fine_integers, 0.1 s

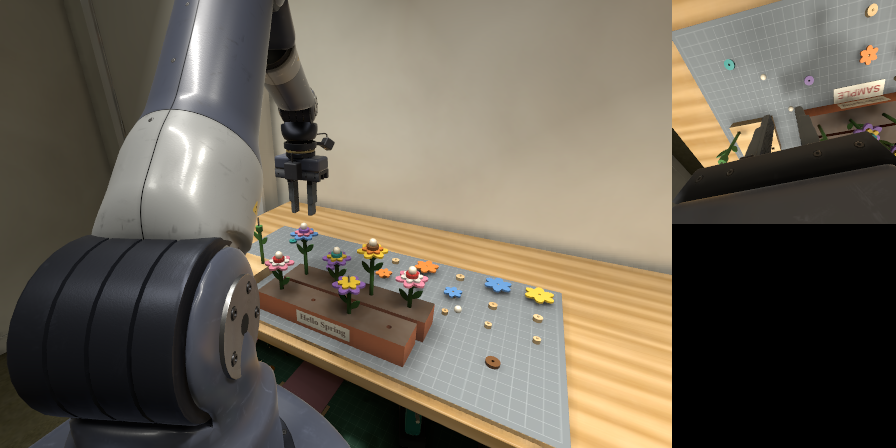R 548 237 156, -1 0 -100, 8 -100 0, 33. Base. Camera -31 -192 421, 79 47 -39, 50 -86 -1
54830,23732,15580,31345,1250,-186,3303,0,0,0

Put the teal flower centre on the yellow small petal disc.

57641,27321,13179,31378,703,-13,3302,2,3,1
